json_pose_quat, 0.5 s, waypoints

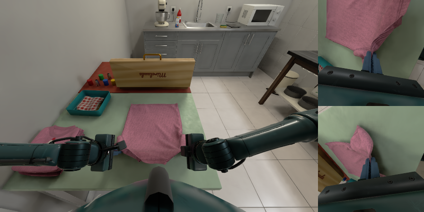R 355 -101 878, 48 21 -85, -87 1 -49, 3. L 354 164 877, 49 -20 -85, -87 -1 -49, 3. Base. Head 0 43. Camera 112 0 1348, 73 0 -68, 0 -100 0
{"right": {"position": [0.355, -0.101, 0.878], "rotation": [0.252, -0.697, 0.663, -0.108], "gripper": 0.003}, "left": {"position": [0.354, 0.164, 0.877], "rotation": [0.111, -0.664, 0.696, -0.249], "gripper": 0.003}, "base": [0.000, 0.000, 0.000], "head": [-0.001, 0.752]}

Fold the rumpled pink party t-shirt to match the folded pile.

{"right": {"position": [0.332, -0.101, 0.864], "rotation": [0.245, -0.698, 0.665, -0.100]}, "left": {"position": [0.330, 0.164, 0.863], "rotation": [0.103, -0.666, 0.697, -0.242]}}
